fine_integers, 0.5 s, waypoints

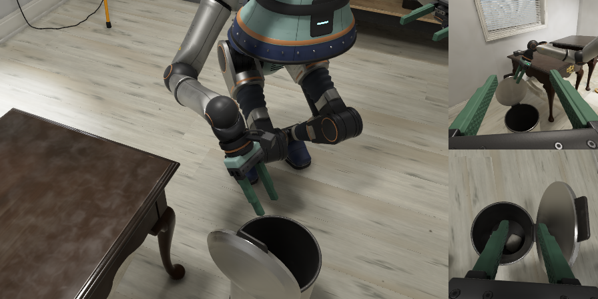R 534 -349 611, 51 26 -82, 51 -86 4, 44. L 390 87 873, 16 -98 -7, -99 -16 -3, 80. Camera 996 -633 1327, -65 26 -72, 37 93 0
53377,-34932,61130,-27840,-7740,-8842,4426,39028,8733,87260,13687,-12023,13109,8000

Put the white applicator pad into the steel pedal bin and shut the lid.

56498,-42235,65720,-28033,-7358,-9294,4126,39024,8727,87268,13685,-12028,13104,8000
